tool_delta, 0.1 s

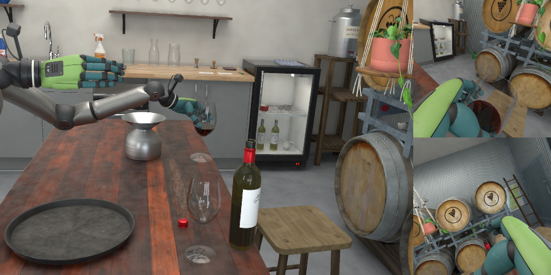R -241 157 981, 58 32 75, 80 -39 -46, 96, tips 15 -12 123, 21 106 124, 4 106 125, -13 107 122, -28 104 102. L 15 396 1511, 69 68 -24, -40 9 -91, 79, tips 16 1 125, 21 -93 125, 3 -93 125, -13 -87 122, -27 -90 109. Camera 1425, 2 29 96, 100 -6 0

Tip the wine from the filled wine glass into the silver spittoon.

R500500500 L476458474505495503485t502474500i499515500m501509500r500502500l500500500
